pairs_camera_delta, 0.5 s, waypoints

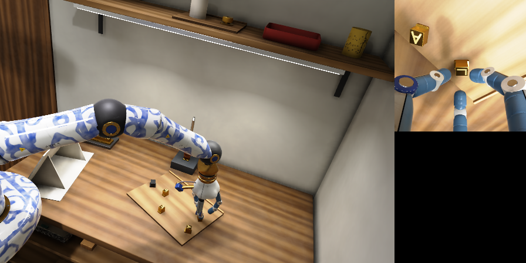R 22 277 1036, -6 85 52, 37 -47 80, 29, tips 0 -23 147, 19 12 146, -19 11 146. Base. Camera 801, 17 -85 -50

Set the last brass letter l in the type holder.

position x=+2 y=+6 z=+7 rotation rx=-0.1 ry=-0.7 rz=-0.6 grip=+1 index index_x=+0 index_y=-1 index_z=+0 middle middle_x=+0 middle_y=+0 middle_z=+0 | base forward=+0 left=+0 turn_left=+0.0
